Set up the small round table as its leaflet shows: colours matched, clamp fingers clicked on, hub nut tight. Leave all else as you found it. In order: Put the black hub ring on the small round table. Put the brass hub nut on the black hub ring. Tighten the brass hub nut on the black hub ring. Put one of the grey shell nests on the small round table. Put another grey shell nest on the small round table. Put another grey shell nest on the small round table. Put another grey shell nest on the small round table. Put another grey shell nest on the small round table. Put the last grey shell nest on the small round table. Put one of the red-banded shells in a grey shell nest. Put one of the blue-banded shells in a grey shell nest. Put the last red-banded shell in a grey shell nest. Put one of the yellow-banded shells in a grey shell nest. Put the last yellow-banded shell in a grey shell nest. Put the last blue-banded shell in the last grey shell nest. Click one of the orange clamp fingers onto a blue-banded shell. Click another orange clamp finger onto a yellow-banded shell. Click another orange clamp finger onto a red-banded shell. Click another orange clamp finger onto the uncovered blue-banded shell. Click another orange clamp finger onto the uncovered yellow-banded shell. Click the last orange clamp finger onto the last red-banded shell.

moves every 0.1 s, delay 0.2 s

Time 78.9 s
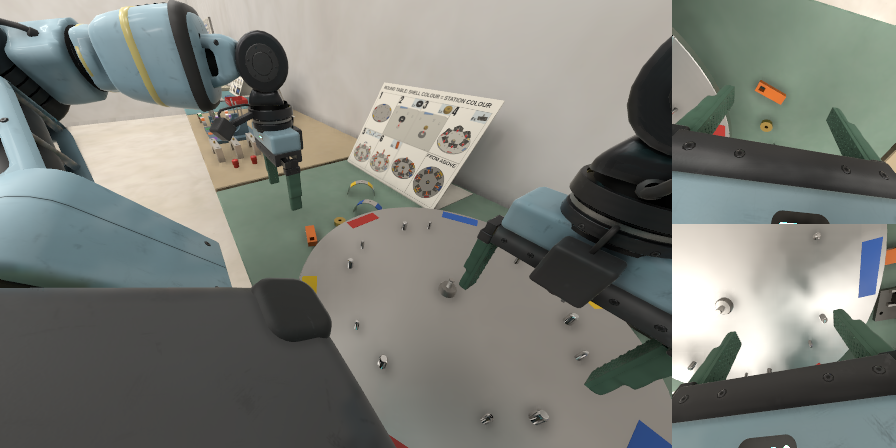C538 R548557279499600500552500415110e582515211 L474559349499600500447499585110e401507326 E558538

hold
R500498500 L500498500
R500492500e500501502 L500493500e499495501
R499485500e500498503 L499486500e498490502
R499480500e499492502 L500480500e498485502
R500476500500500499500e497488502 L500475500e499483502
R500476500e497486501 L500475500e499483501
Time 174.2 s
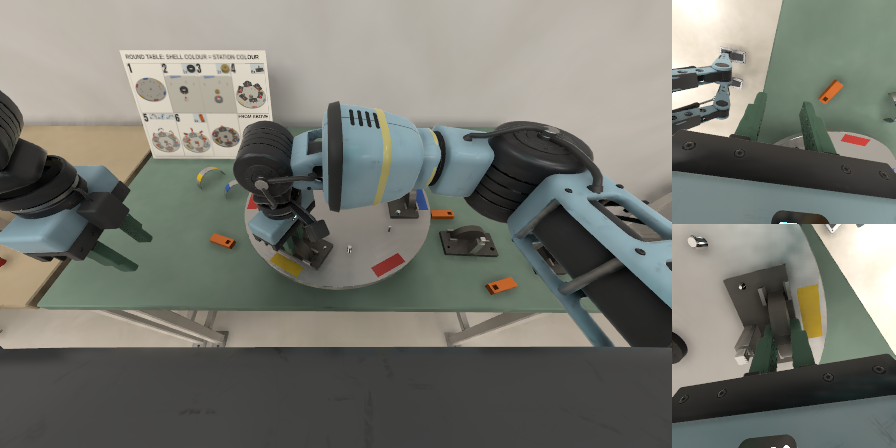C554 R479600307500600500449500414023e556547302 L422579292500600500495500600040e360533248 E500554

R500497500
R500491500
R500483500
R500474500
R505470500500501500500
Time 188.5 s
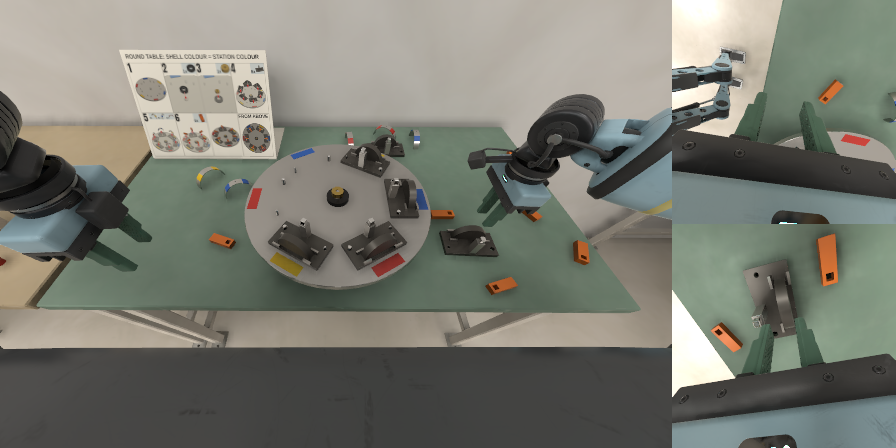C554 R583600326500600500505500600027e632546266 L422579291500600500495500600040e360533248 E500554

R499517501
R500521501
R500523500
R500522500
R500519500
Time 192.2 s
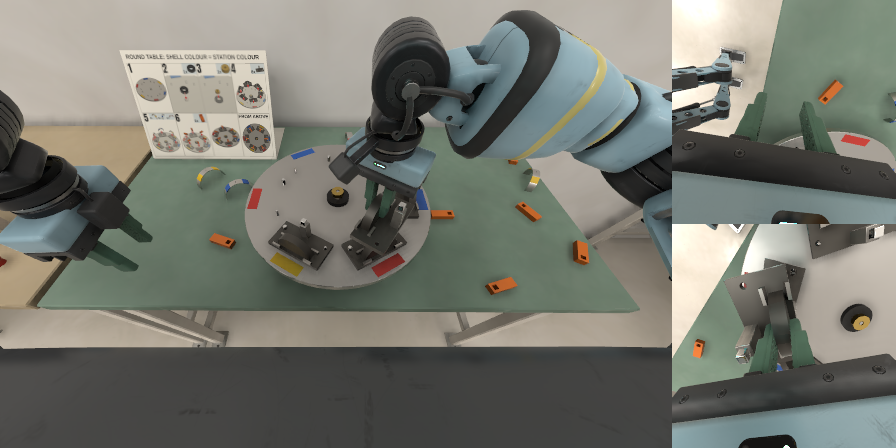C554 R515577312501600500415500553016e589537299 L422579292500600500495500600040e360533248 E500554

hold
hold
hold
B502499504
B509498514
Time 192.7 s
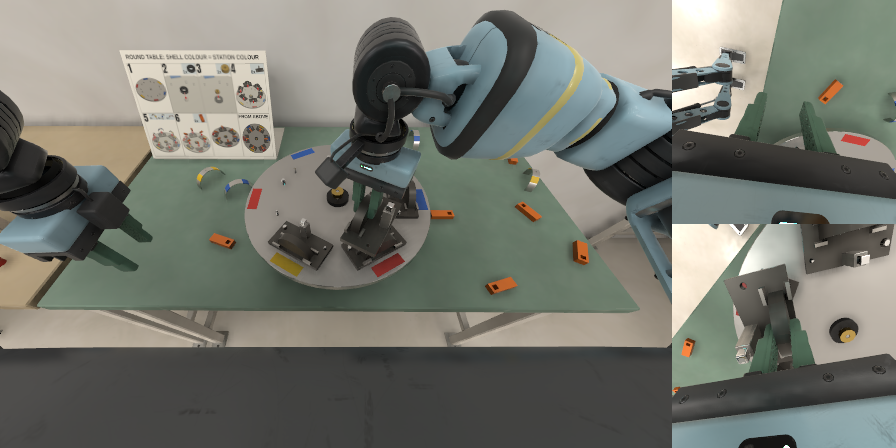C554 R513577312500600500413499549016e588537299 L422579292500600500495500600040e360533248 E500554

B517497528
B526495542
B533494554
B538493563
B541493569
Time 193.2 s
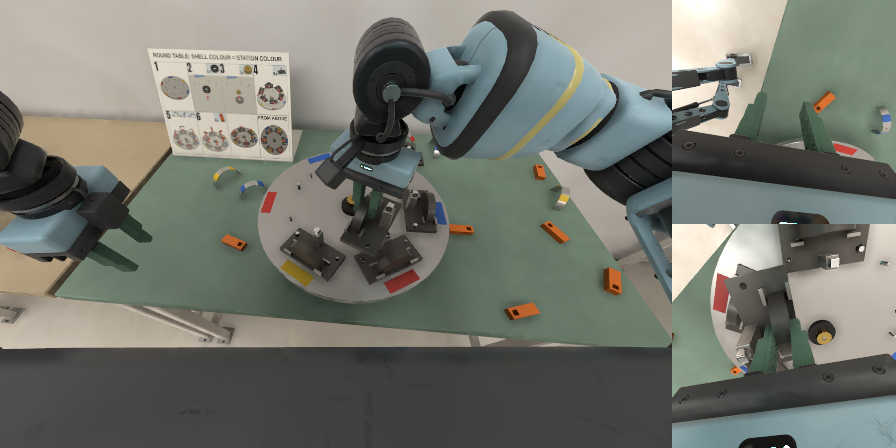C554 R513577312500600500413499550016e588537299 L422579292500600500495500600040e360533248 E500554

B543493572
B543494571
B540494567
B535494559
B529495549
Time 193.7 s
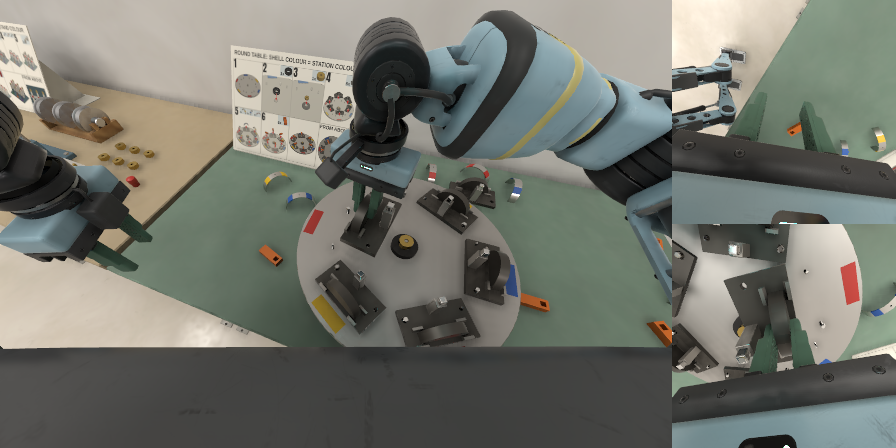C554 R513577312500600500413500550016e588537299 L422579291500600500495500600040e359533248 E500554

B522496537
B513497523
hold
hold
hold
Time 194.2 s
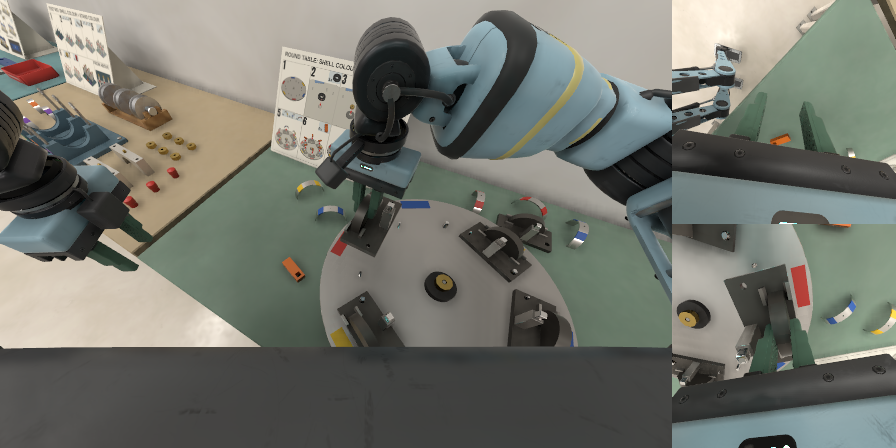C554 R513577312500600500413500550016e588537298 L422580291500600500495500600040e360533247 E500554

hold
hold
hold
hold
R500500499
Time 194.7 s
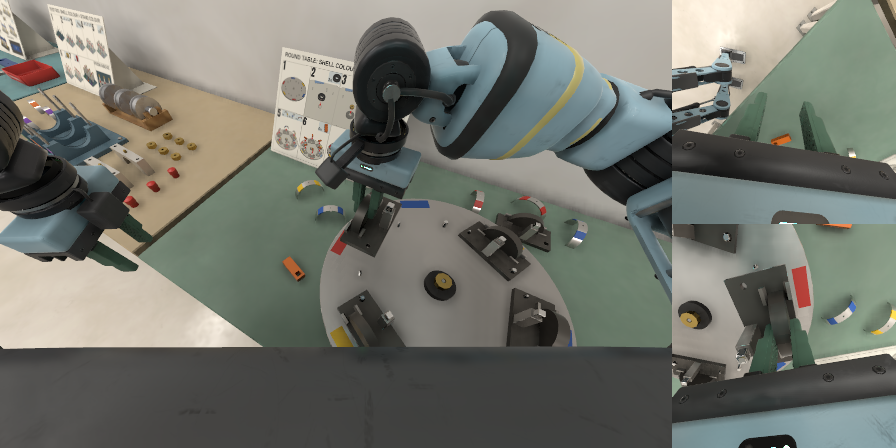C554 R513577312500600500413500550016e588537299 L422580292500600500495500600040e360533248 E500554

R498506499
R496514498
R494523497
R493529496
R494525496
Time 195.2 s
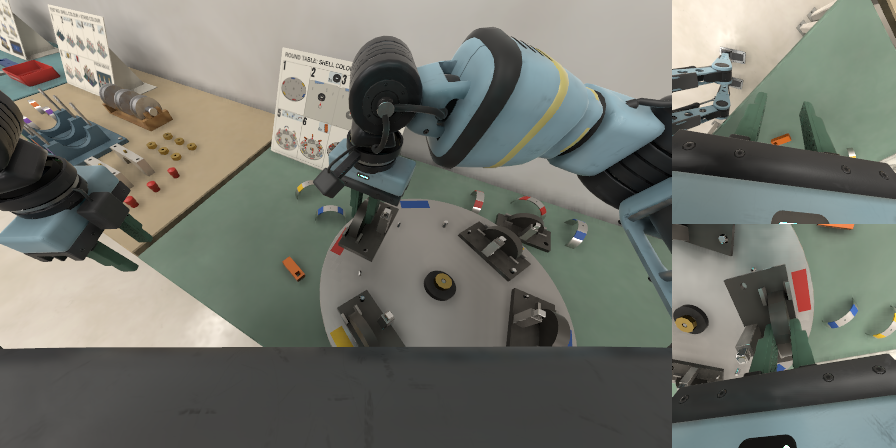C554 R511583311500600500413500550016e587540299 L422579292500600500495500600040e360533248 E500554

R496517497
R499508498
R500502499
hold
hold
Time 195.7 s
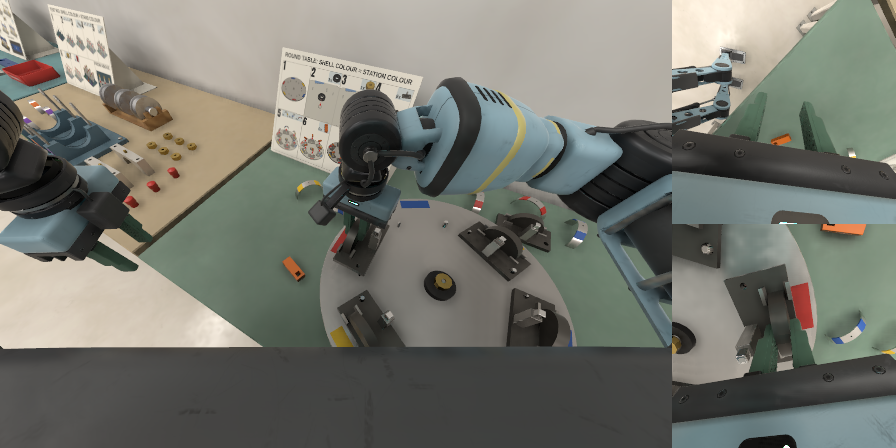C554 R510592310500600500413499550016e586545300 L422579292500600500495500600040e360533248 E500554

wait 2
R502500500500499499500
R503502500
R504503499
R503503499
R502503499
R501504500
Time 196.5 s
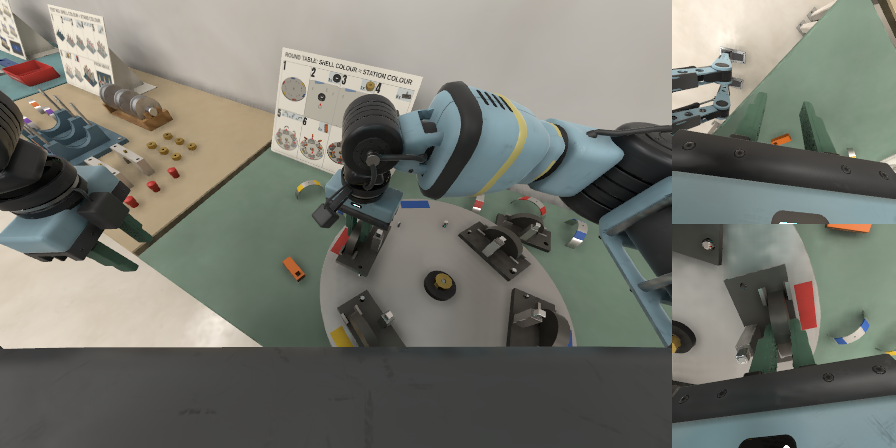C554 R511594310500600500413500549016e587546299 L422579292500600500495500600040e360533248 E500554

R500504500
R500504500
R500504500
R500504500
R500504500
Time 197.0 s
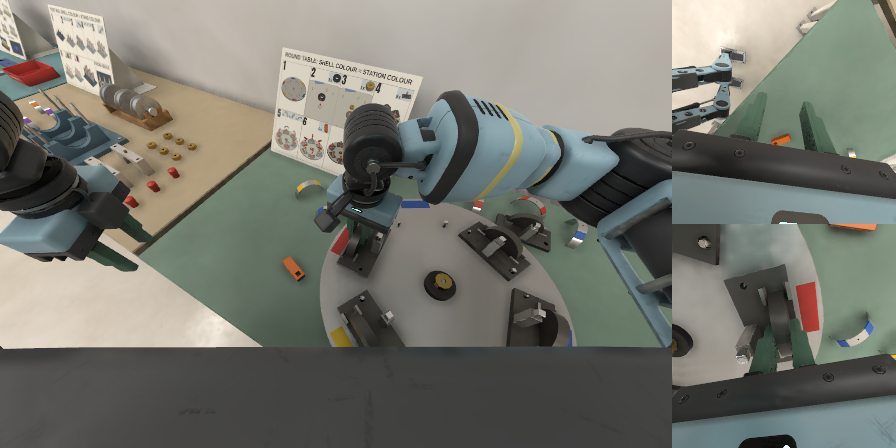C554 R511596310500600500413500549016e588547299 L422579292500600500495500600040e360533248 E500554

R500504500
R500505500
R500504500
R500502500
hold
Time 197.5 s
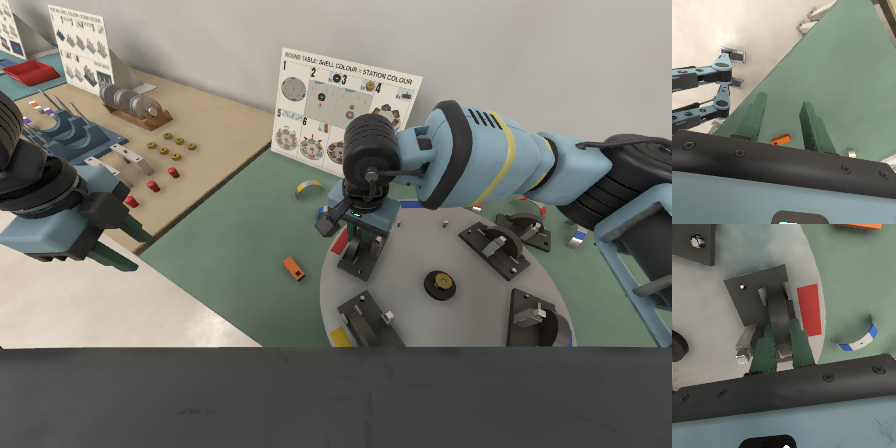C554 R511599310500600500413500549016e588549299 L422579292500600500495500600040e360533248 E500554

hold
R500500500500500499511
hold
hold
hold
R500498500
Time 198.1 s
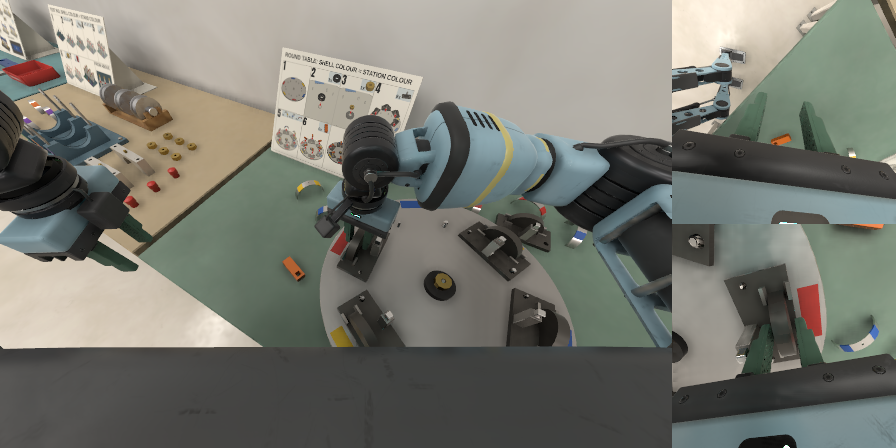C554 R511599310501600500413501549027e587549299 L422580292500600500495500600040e360533248 E500554

R500493499
R500485499
R500476500
R504472501500502500500
R510473503500504500500
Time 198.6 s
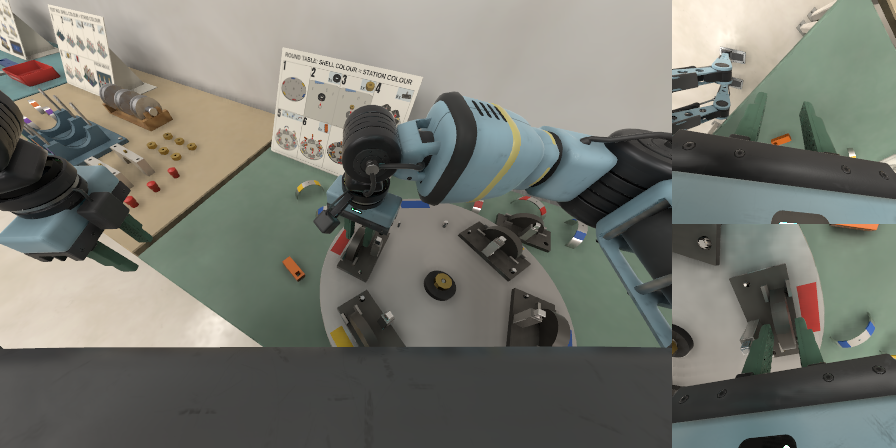C554 R511593310501600500413501549027e587546299 L422579292500600500495500600040e360533248 E500554

R521479505500508500500
R533487507500514500500
R543495509500517500500
R548499511500519500500e542498480
R550502511500520500500e540499478
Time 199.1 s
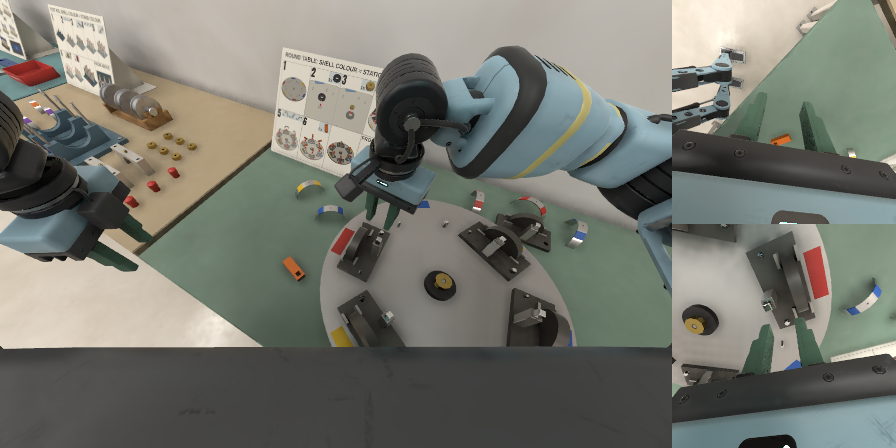C554 R525584313501600500424500565027e599541295 L422580292500600500495500600040e360533248 E500554

R551503511500521500500e537501476
R551503511500520500500e534502475
R551502512500520500500e532501474
R550503511500520500500
R550503511500520500500
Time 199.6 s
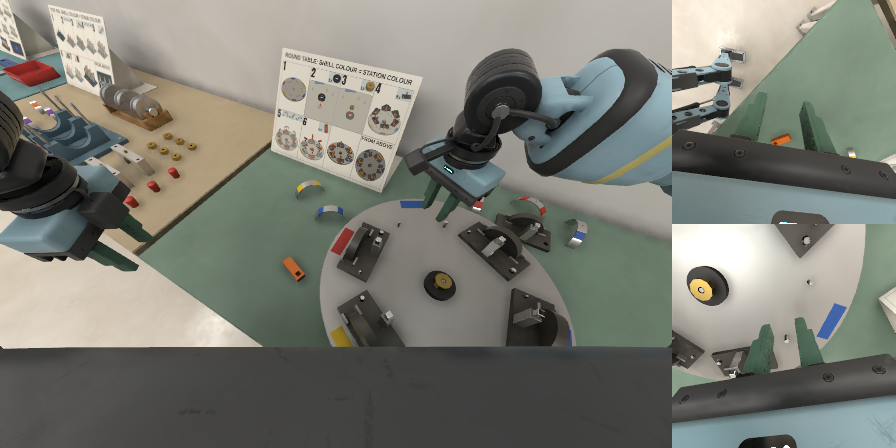C554 R553585319500600500454500589027e619542281 L422580292500600500495500600040e360533248 E500554

R551503511500521500500
R551503511500521499500
R550504511500520499500
R550505511500520500500
R550508511500520500500
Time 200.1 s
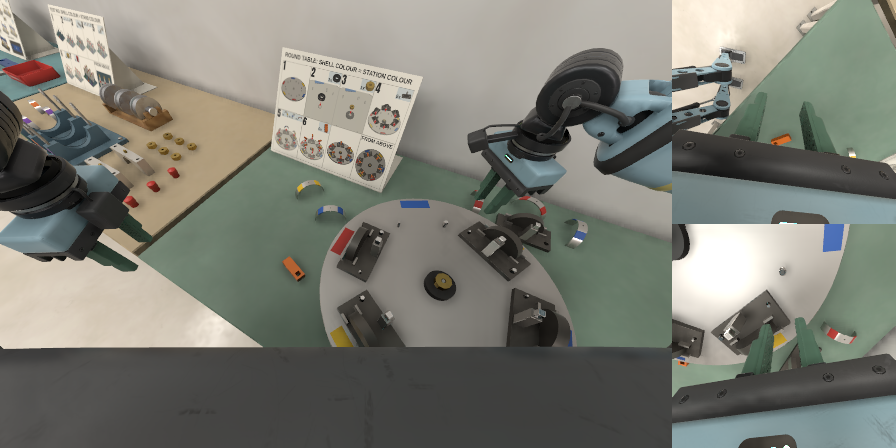C554 R581587325500600500492500600027e631543268 L422579292500600500495500600040e360533248 E500554

R549512511500519499500e510500484
R548515511501519499500e508500487
R548516510501519499500e506501490
R546517509500518500500
R543515510501517500500
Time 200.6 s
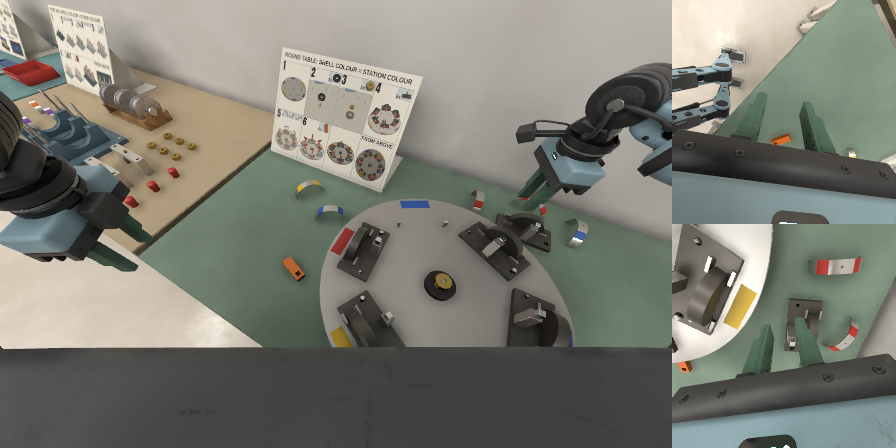C554 R608593331500600500528500596027e636543260 L422579291500600500495500600040e360533248 E500554

R534513508500514499500
R523508505500510499500
R513504503501505500500
R505501501501502500500
hold
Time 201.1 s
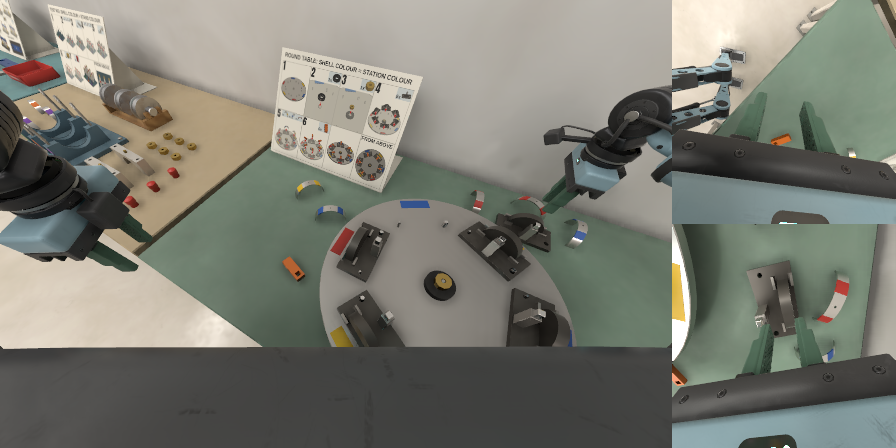C554 R624599335500600500549500587027e637545259 L422579292500600500495500600040e360533248 E500554

hold
hold
R500504501
R500508501
R499514501
R499518501
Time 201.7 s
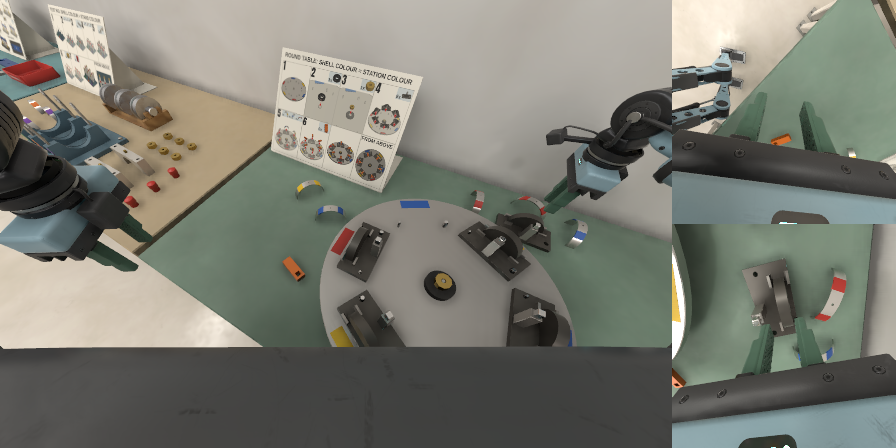C554 R624600335500600500550500587027e637546259 L422579292500600500495500600040e360533248 E500554

R500522501
R500524500
R500523500
R500520500
R500514500
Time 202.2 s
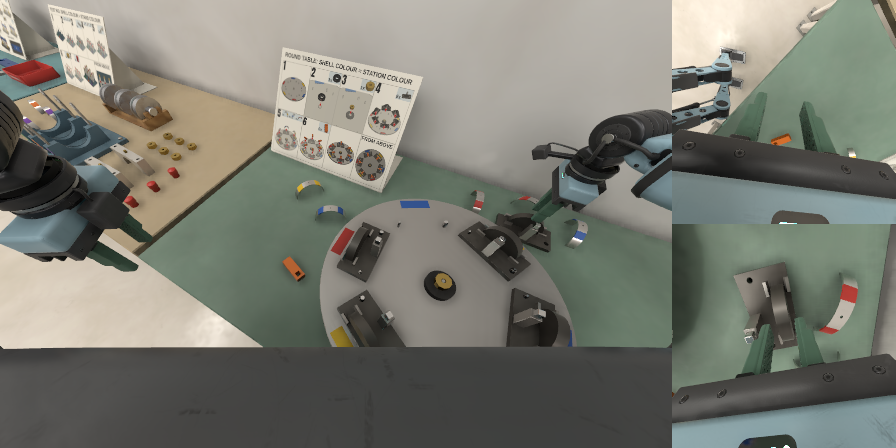C554 R624612336500600500550500587027e636550260 L422579292500600500495500600040e360533248 E500554

R500509500
hold
hold
R500500500
hold
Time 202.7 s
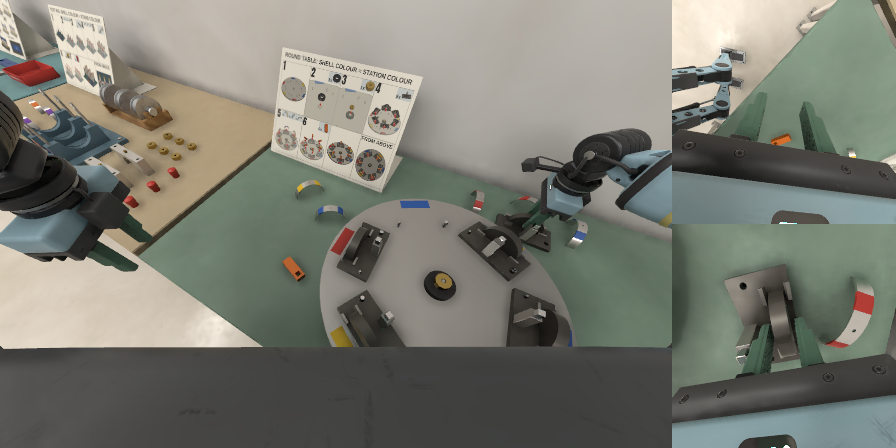C554 R624617336500600500550500587027e636551260 L422579292500600500495500600040e360533248 E500554

hold
hold
hold
R500500499
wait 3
R501500500499500500473
hold
R500500500500500500500
R499500500
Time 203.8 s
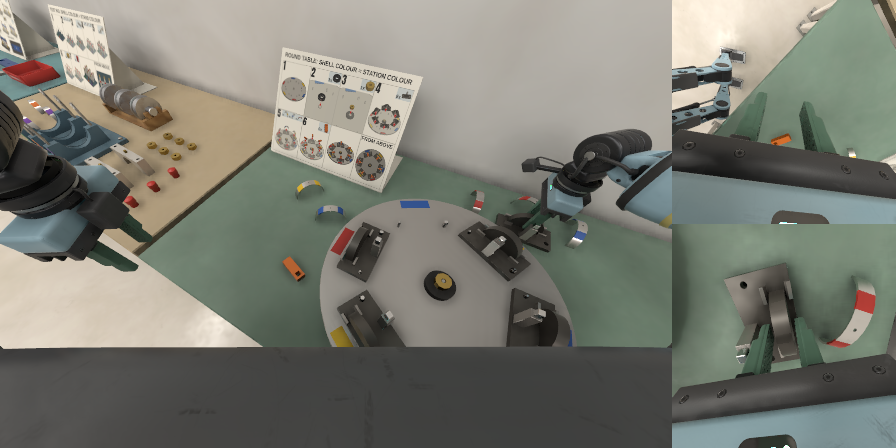C554 R624617335500600500550500587016e636551260 L422579292500600500495500600040e360533248 E500554

R499497500
R498492500
R496480500500499500500
R491468500500498500500
R484459500500497500500
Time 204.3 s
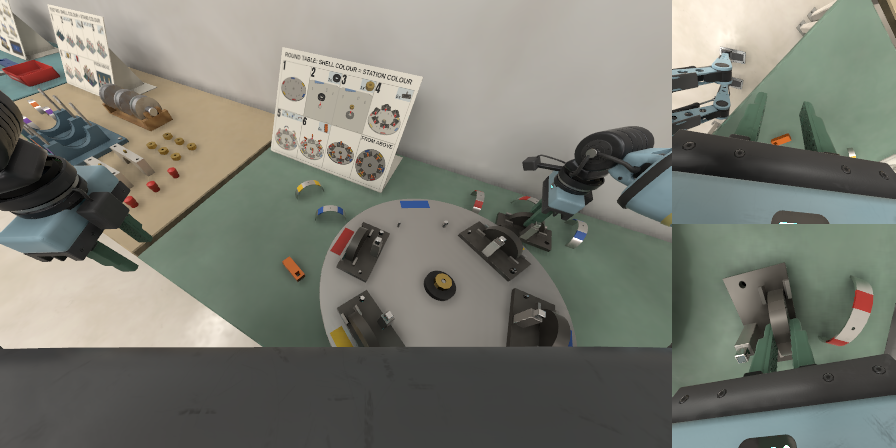C554 R623614335500600500549500587016e636550260 L422579292500600500495500600040e359533248 E500554

R477455500500496501500
R470456499500494501500e497485507
R464460499500492500500e495485510
R458465499500492500500
R454472498499491500500
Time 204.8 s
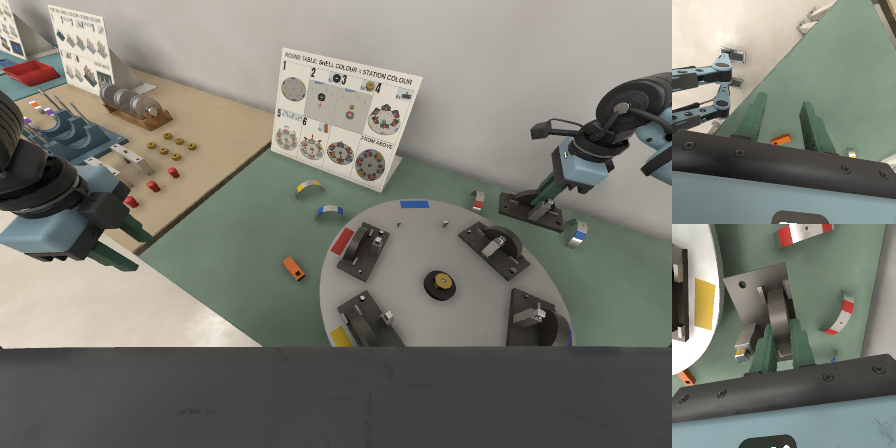C554 R609591335500600500540500591016e635543262 L422579292500600500495500600040e359533248 E500554

R451478498500490501500
R448487498500489501500
R446493498500489500500
R445497498500489500500
R446501498500489500500e478498524
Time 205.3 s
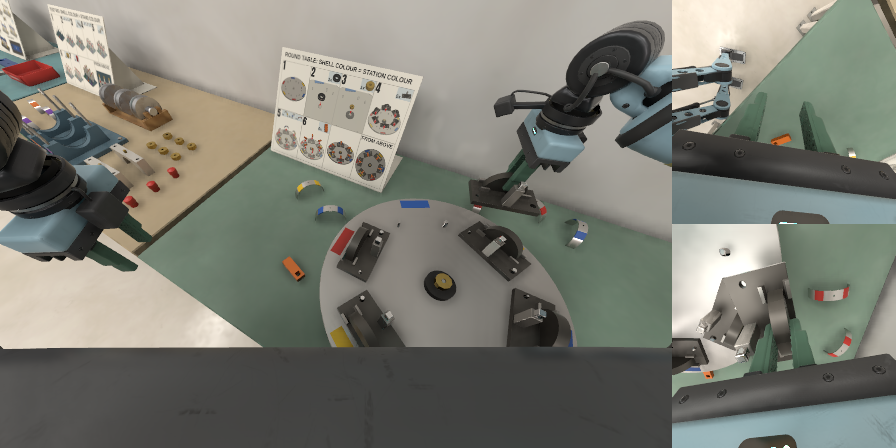C554 R582581333500600500522500597016e628541273 L422579291500600500495500600040e359533248 E500554

R448506498499490500500e477500523
R452513498499490501500e477504521
R458520498500491501500
R468519498500494500500
R479515498500496500500
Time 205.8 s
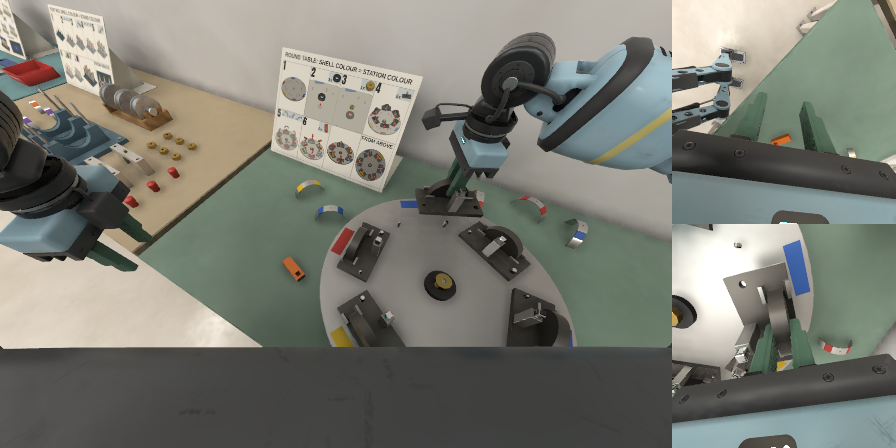C554 R555587332500600500503500600016e615542285 L422579292500600500495500600040e360533248 E500554

R489508499
hold
hold
R500499500
hold
R500500500500499500500
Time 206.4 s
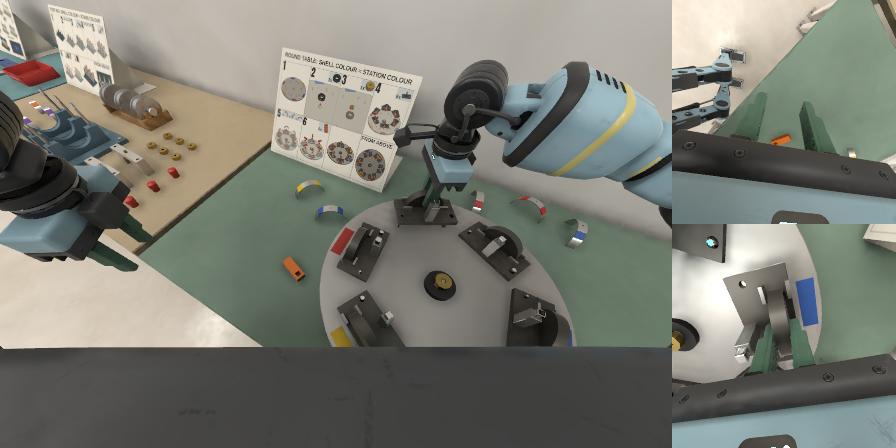C554 R549592332500600500500500600016e612545287 L422579292500600500495500600040e360533248 E500554

R500502500
R500504500499500499500
R500504501499500499500
R500504501
R500504500
R500504500
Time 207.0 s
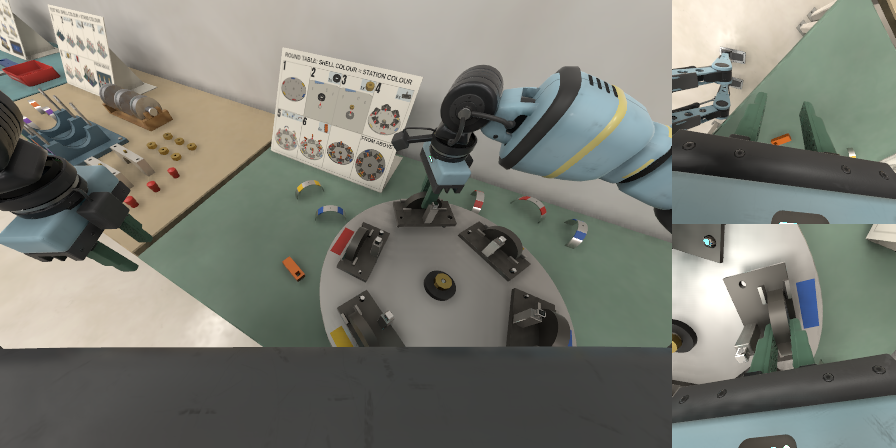C554 R549594332501600499499501600016e611546288 L422579292500600500495500600040e360533248 E500554

R500504500
R500504499
R500504499
R500504500
R500504500
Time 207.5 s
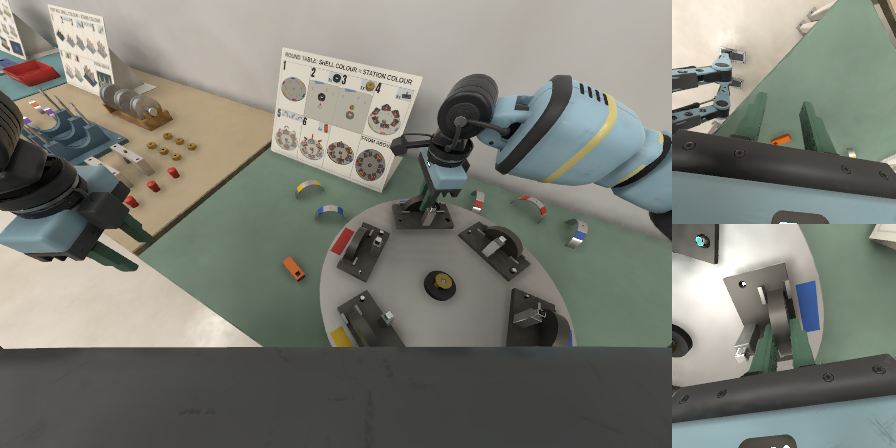C554 R549597332501600499499501600016e611547287 L422579292500600500495500600040e360533248 E500554

R500504500
R500504500
R500502500
hold
hold
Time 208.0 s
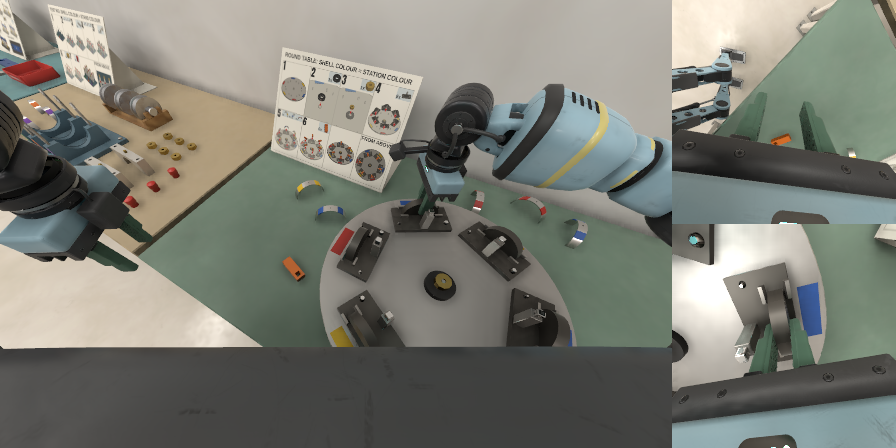C554 R549600332501600499499501600016e611548287 L422579292500600500495500600040e360533248 E500554

R500501499500500500513
hold
hold
hold
R500497500
R500492500
